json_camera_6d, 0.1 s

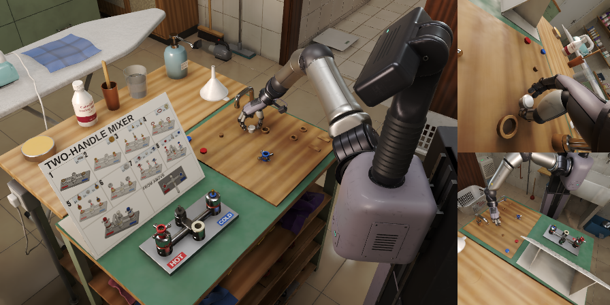R 82 -93 1550, 1 74 67, -100 3 -2, 34, tips 12 16 105, 20 63 105, 5 63 105, -8 34 55. Base. Camera 1000, -1 -74 -67
{"arm": {"position": [0.082, -0.093, 1.550], "rotation": [0.030, 0.668, -0.744, -0.999, 0.029, -0.015], "gripper": 0.034, "thumb": [0.012, 0.016, 0.105], "index": [0.020, 0.063, 0.105], "middle": [0.005, 0.063, 0.105], "ring": [-0.008, 0.034, 0.055]}, "base": [0.000, 0.000, 0.000]}

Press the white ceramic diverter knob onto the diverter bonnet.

{"arm": {"position": [0.081, -0.093, 1.551], "rotation": [0.030, 0.669, -0.743, -0.999, 0.028, -0.015], "gripper": 0.025, "thumb": [0.012, 0.023, 0.105], "index": [0.020, 0.059, 0.105], "middle": [0.005, 0.058, 0.105], "ring": [-0.008, 0.034, 0.056]}, "base": [0.000, 0.000, 0.000]}
